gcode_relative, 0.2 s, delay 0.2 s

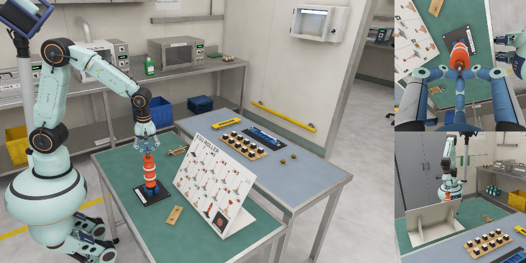R 325 -224 254, 0 -1 -100, -64 77 -1, 8, tips 0 -13 132, 10 6 132, -10 5 132. Base. Camera -50 -1179 902, 49 72 -48, 83 -56 1

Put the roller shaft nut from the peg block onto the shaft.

G91 G1 X0.3 Y0.0 Z-2.9 A0.4 B-0.6 C0.0 S0.0
